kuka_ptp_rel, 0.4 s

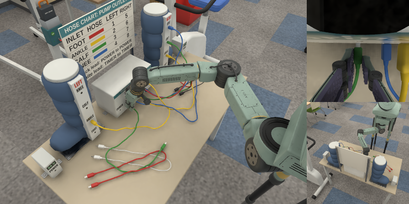R joints 51 93 -93 93 81 -75 44, 839 -42 56, 28 0 -96, 1 -100 0, 13. Torso joints 617. Base. Camera 340 479 913, 37 -54 -76, -81 -58 2

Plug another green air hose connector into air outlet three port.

PTP_REL {A1 -0.88, A2 -0.17, A3 0.16, A4 -1.67, A5 0.10, A6 -0.08, A7 -0.83}
GRIP(6.1)
